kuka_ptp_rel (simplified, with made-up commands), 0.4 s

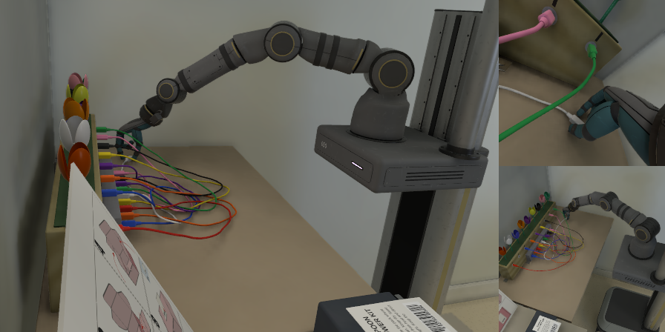R joints 24 73 -5 53 18 18 -7, 643 -260 14, 4 8 -100, 87 -49 0, 9, tips 12 24 104, 13 55 105, 5 36 62. Torso joints 588. Base. Camera 740 908 413, -34 -88 -33, -94 33 10

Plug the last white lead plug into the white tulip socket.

GRIP(2.9)
SET_thumb({thumb_x -0.2, thumb_y 5.1, thumb_z 0.0})
SET_index({index_x -0.4, index_y -4.0, index_z 0.0})
